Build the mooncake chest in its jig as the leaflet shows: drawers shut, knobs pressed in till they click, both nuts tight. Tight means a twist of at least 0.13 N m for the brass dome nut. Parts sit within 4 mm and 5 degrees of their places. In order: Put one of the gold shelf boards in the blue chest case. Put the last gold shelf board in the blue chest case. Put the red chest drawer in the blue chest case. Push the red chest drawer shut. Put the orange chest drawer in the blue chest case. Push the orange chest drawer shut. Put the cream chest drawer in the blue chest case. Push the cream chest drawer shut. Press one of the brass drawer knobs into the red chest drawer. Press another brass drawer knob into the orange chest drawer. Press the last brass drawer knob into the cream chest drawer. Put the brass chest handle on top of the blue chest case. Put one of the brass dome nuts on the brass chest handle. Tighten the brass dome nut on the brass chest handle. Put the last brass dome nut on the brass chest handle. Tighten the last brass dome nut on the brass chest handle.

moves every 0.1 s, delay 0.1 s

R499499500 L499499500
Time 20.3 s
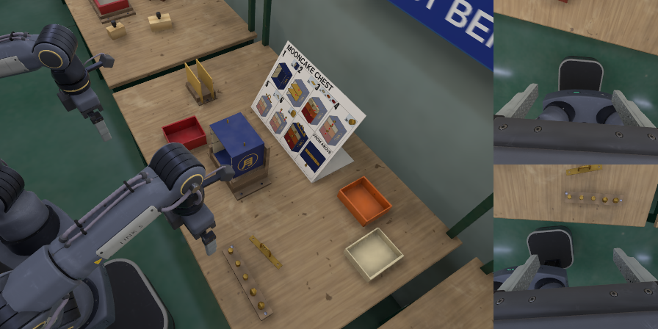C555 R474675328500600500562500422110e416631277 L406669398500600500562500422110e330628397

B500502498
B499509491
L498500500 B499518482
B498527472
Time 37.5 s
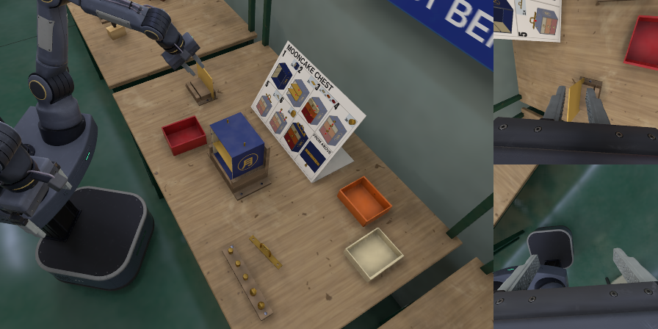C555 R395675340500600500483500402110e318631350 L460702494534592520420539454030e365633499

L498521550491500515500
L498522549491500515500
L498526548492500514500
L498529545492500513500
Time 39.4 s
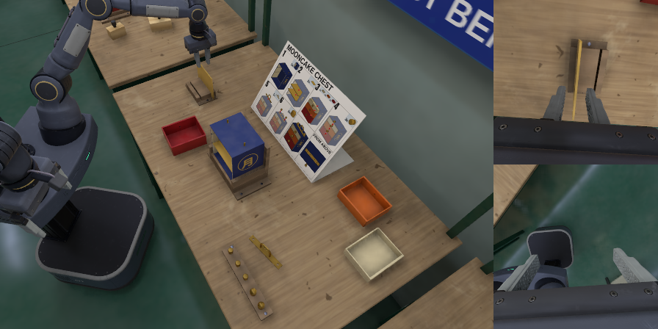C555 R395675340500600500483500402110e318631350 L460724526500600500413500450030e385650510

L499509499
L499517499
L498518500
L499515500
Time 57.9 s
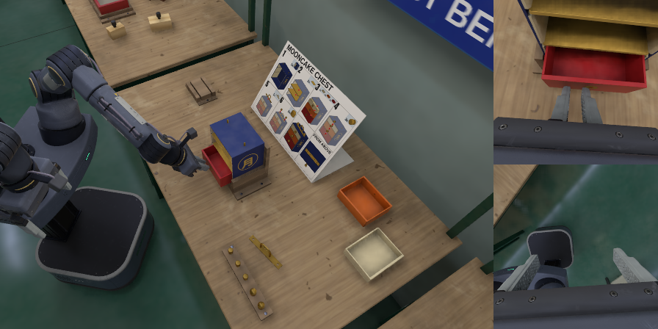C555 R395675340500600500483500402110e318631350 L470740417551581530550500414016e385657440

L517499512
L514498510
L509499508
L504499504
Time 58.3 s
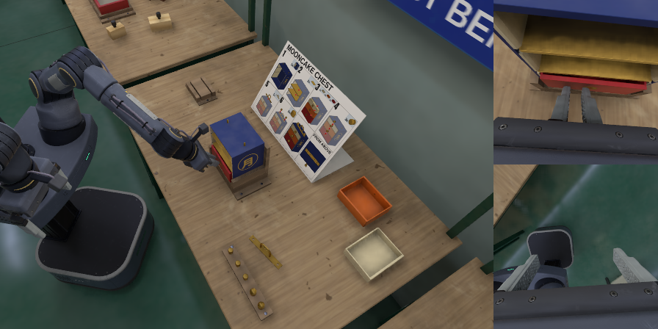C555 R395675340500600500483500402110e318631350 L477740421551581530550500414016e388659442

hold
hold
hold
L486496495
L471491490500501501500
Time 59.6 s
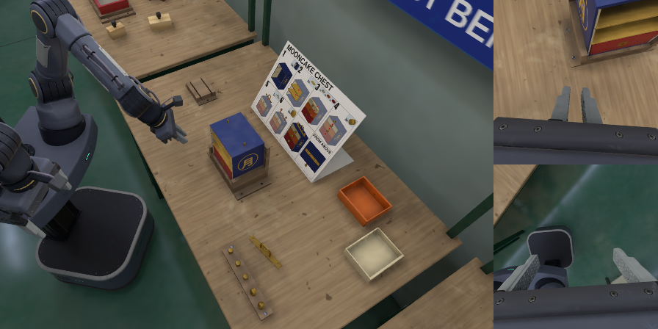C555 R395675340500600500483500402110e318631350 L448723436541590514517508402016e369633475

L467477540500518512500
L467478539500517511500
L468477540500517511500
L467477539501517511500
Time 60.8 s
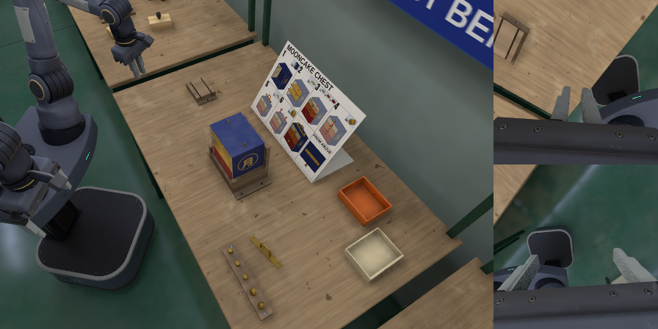C555 R395675340500600500483500402110e319631350 L410696483502600500445501417016e335630510

L498499502501501501500
hold
hold
hold
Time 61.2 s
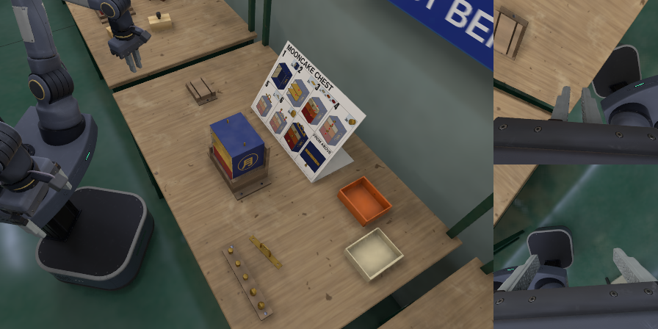C555 R395675340500600500483500402110e319631350 L409695484500600500443500418016e335630510

B501496504
B504490512
B507481522
B510473532
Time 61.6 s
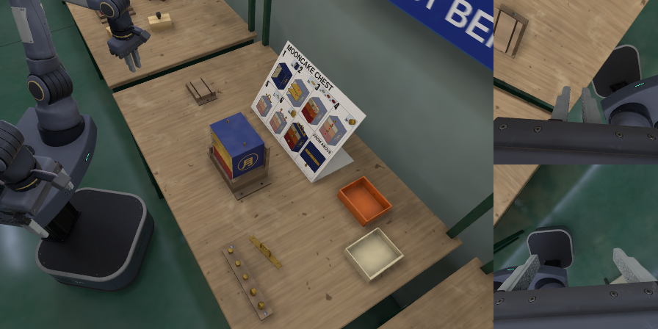C555 R398674340500600500486500401110e322631346 L408695484500600500446500416016e334630507

B514466541
B517460549
B519453556
B522447564
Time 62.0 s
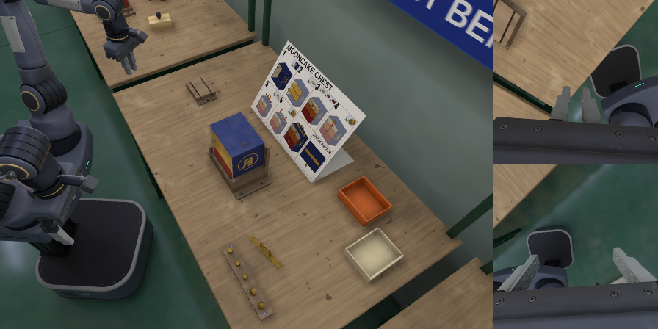C555 R414675336500600500499500400110e337631332 L405695480500600500457500410016e328630493

B525442571
B527438575
L501500499 B528436577
B530433582
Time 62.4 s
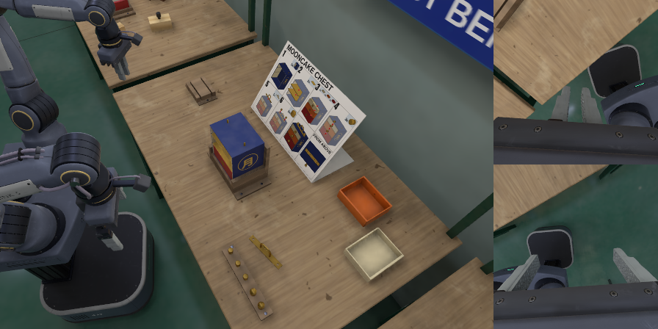C555 R439675333500600500520500402110e365631315 L400695473500600500477500403016e322630470

B531431585
B530432583
B530432583
B530433583
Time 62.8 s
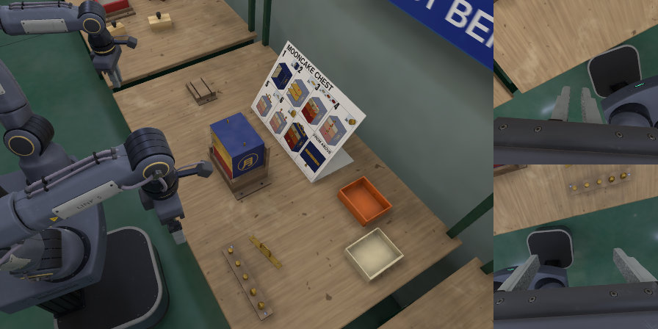C555 R468675338500600500543500409110e401631302 L397695464500600500501500400016e322630443

B529434581
B528436578
B526440573
B523447565
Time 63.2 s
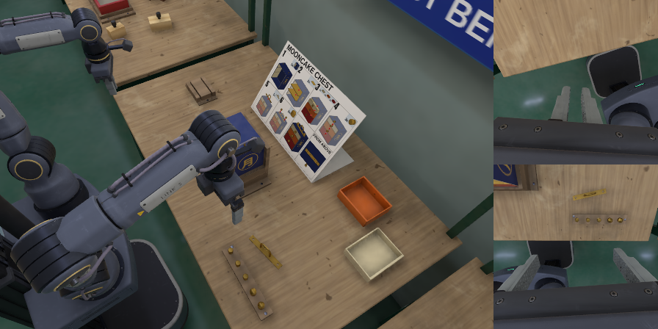C555 R494675348500600500561500421110e435631298 L397695455500600501523501403016e328630418

B520451559
B518457552
B515464544
B512470536
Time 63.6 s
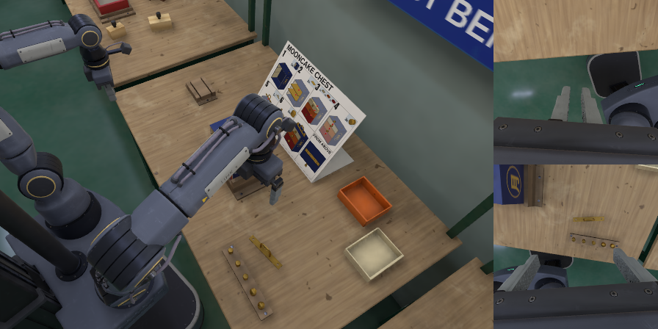C555 R510675359500600500573500432110e459631300 L397695450500600500538501407016e335630402

B508478527
B505485518
hold
hold
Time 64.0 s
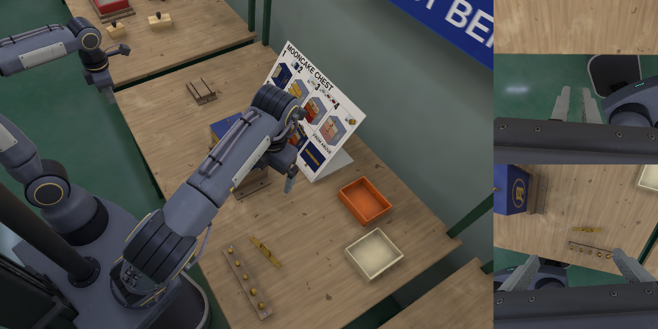C555 R515675363500600500577500436110e468631302 L397695447500600500543501410016e338630396

hold
hold
hold
R519512501503502497460
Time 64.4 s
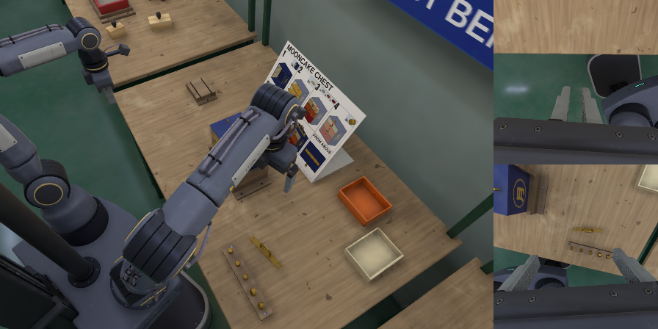C555 R515675363500600500577500436110e468631302 L397695448500600500543500410016e338630397

R537524504505504494460
R547531505506505493460
R548530506506505493500
R548530505507505492460
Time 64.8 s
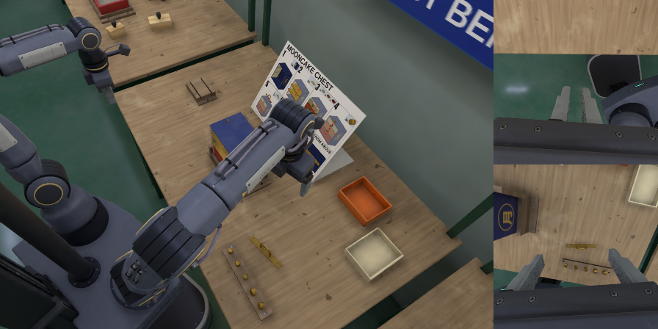C555 R532686365508599507572499431082e473632305 L397695448500600500543500410016e338630397

R548530505507505492460
R548530505507505492460
R548529505507505492500
R549529505507505492500
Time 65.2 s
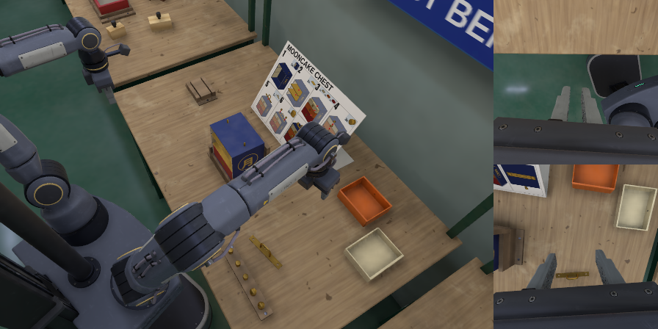C555 R552699367519597515567498426043e480636308 L397695448500600500543500410016e338630397

R548529505507506492500
R549530506507506492500
R548529506507505492500
R548529505506505492500
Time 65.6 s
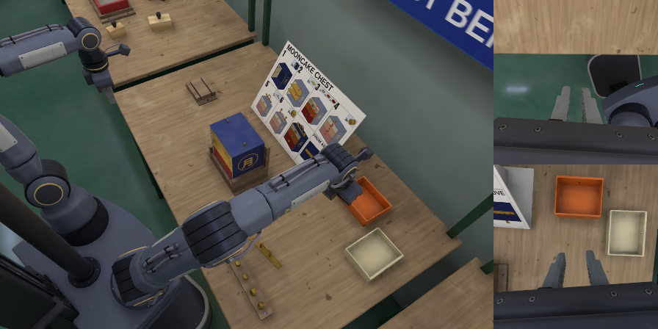C555 R572711369530593521561498421030e490642313 L397695448500600500543500410016e337630396

R548530505506505492500
R547530505507505492500
R545531505507505492500
R544535504506505492500
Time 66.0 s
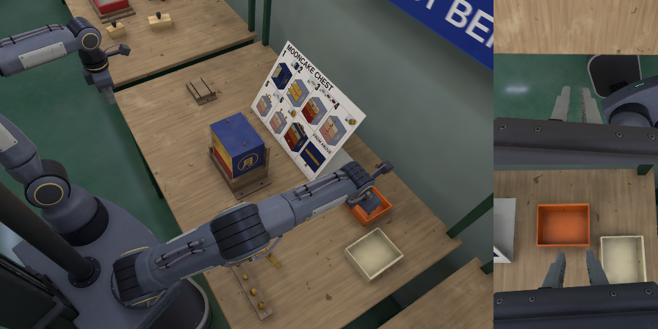C555 R591724371541587526555499417030e501653317 L397695448500600500543500410016e337630396

R539537505505504493500
R530538503504503495500
R519534502503503496500
R509522500502502498500
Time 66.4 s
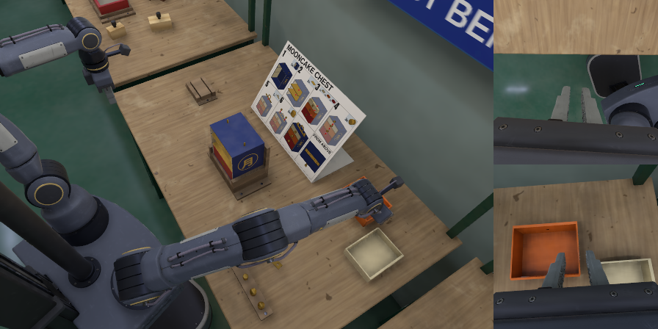C555 R604740372548583529551500414030e510665321 L397695448500600500543500410016e337630396

hold
R499498500
hold
hold
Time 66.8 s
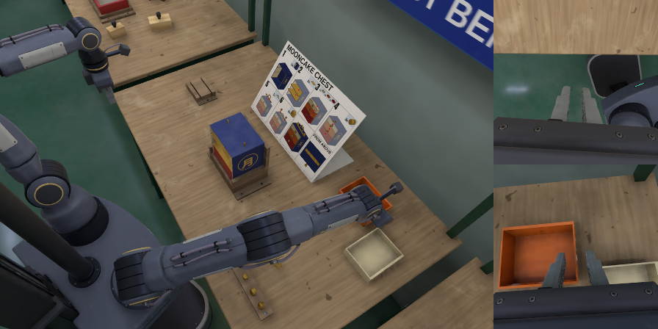C555 R605742373549582529551500414030e511666321 L397695448500600500543500410016e337630396

hold
R499498500
hold
R498498500
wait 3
R500510500
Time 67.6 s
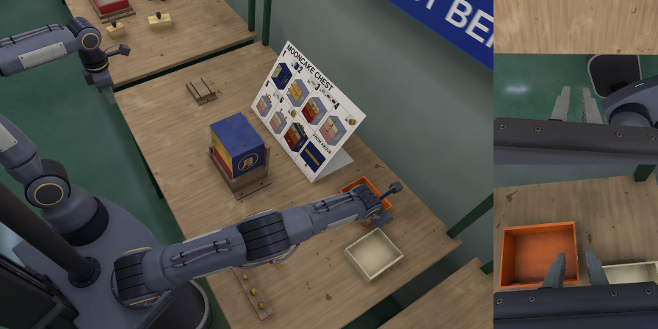C555 R605741373549582529551500414030e511666321 L397695448500600500543500410016e337630396

R500521500
R499525499
R499520499
R499510499
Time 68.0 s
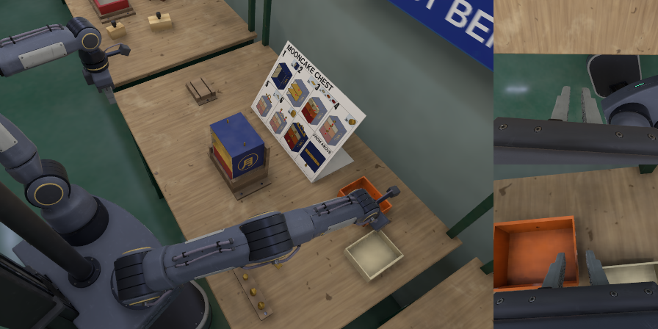C555 R605749373549582529551500414030e513670322 L397695448500600500543500410016e337630396

hold
hold
R499498500500499499470
hold
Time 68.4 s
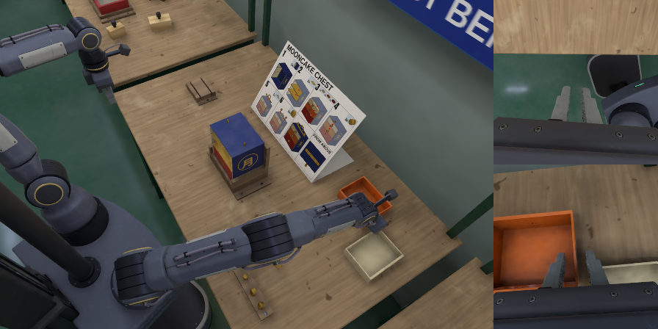C555 R605751373549582529551500414030e513670322 L397695448500600500543500410016e337630396

hold
hold
hold
hold
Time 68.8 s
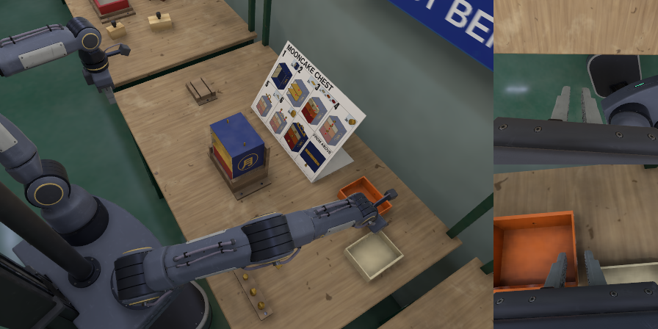C555 R605751373550582529551500414011e513670322 L397695448500600500543500410016e337630396

hold
hold
R498497499
R498488499
R497476500500499500500
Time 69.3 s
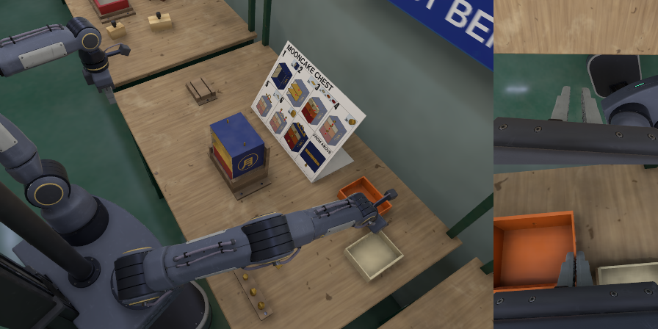C555 R605751373550582529551500414002e512669321 L397695448500600500543500410016e337630396

R492464502501495500500
R486458502501490500500
R481467502500485500500e493487477
R477479504500482500500
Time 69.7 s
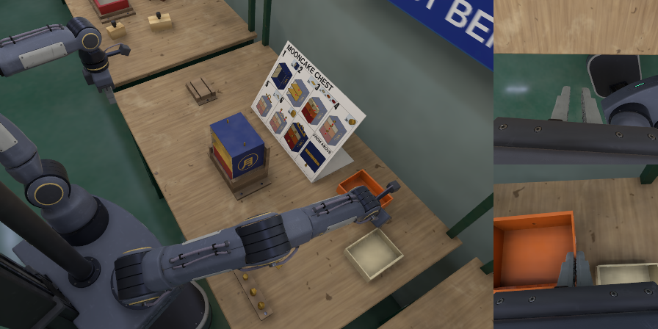C555 R601737373547582534559500420002e509662315 L397695448500600500543500410016e337630396

R476492504500482500500
R475496504500481500500
R474498504501481500500
R474500503501481500500
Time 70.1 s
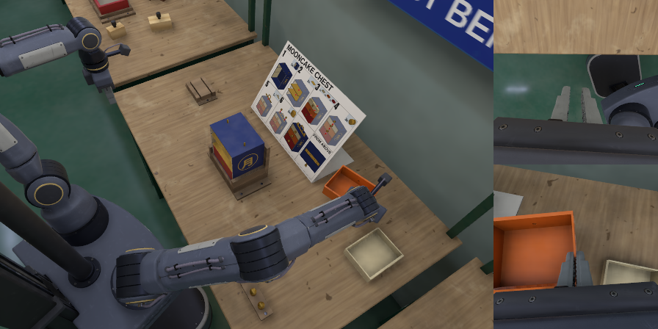C555 R592733375536582545579499438002e507661307 L397695448500600500543500410016e337630396

R473501503500481500500
R474500503500481500500
R474500503500481501500
R474501502500481501500
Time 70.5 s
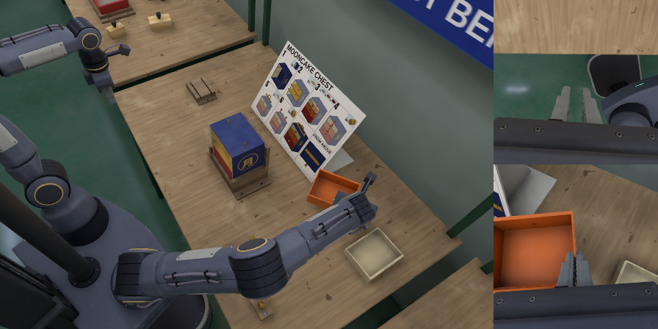C555 R581734377523582553592499461002e507662301 L397695448500600500543500410016e337630396

R474501503500481500500
R474501503501481500500
R474501502500482500500
R474501501500481500500
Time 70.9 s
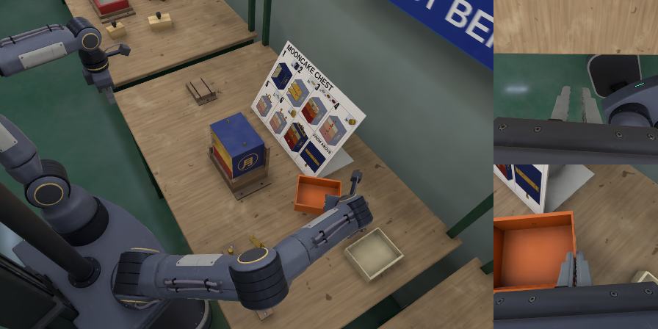C555 R571735378508582557599499487002e508663298 L397695448500600500543500410016e338630397

R474502502500481500500
R474504502500481501500
R474507501500482501500
R475511501500482500500
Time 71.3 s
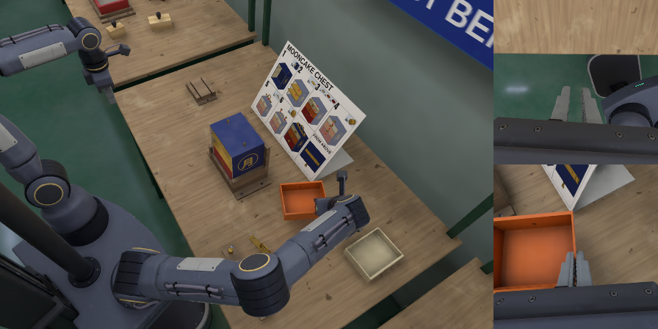C555 R561736379492582557599500514002e509666296 L397695448500600500543500410016e338630397

R478521501500484500500
R483527501500488500500
R491520500500494501500
hold
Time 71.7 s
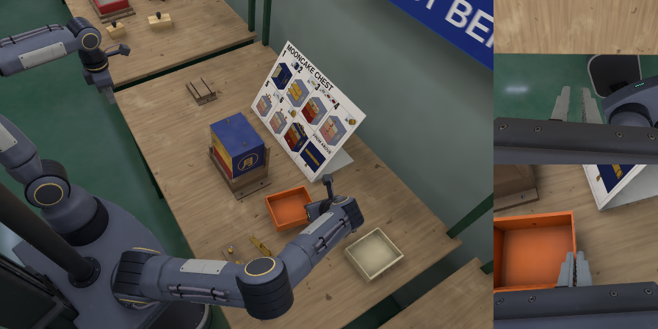C555 R553746380481582554594499534002e511671296 L397695448500600500543500410016e338630397

R499499499500500500500
hold
R499499500
R499503500
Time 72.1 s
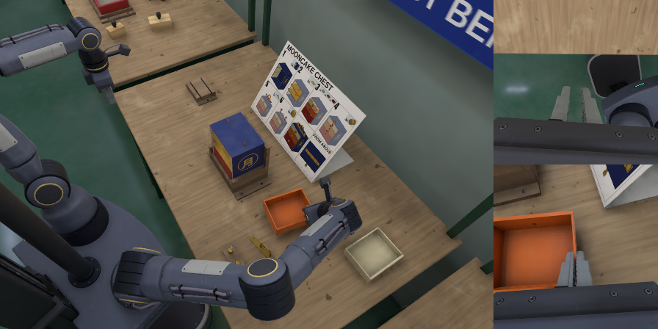C555 R553746379481582554594500534002e512671296 L397695448500600500543500410016e337630396

R499508500
R499511500
R499510500
R499506500
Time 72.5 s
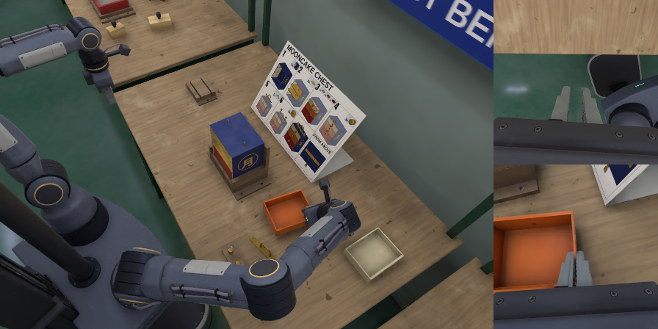C555 R553750380480582554594500534002e513673297 L397695448500600500543500410016e337630396

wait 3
R499499499500500500528
hold
hold
R499499500
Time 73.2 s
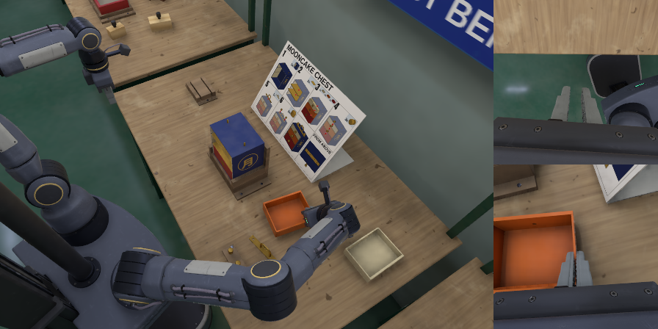C555 R553751380480582554594500534002e513673296 L397695448500600500543500410016e337630396

hold
hold
hold
hold
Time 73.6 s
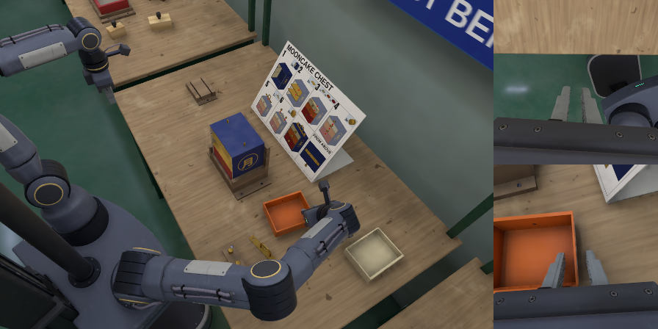C555 R553751380480582554594500534030e513673297 L397695448500600500543500410016e337630396

R499491500
R499478500
R499469501497500498500
R497470503492500496500
R496479506487500495500
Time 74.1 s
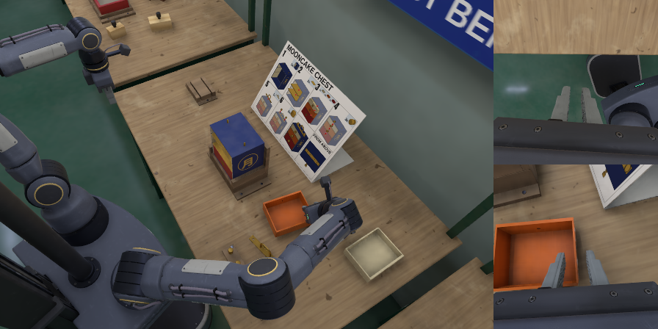C555 R553742380482584552594500534030e510667299 L397695447500600500543501410016e337630396

R496487507484500494500
R496492508482500493500
R496493508481500492500e495490531
R496493508481500493500
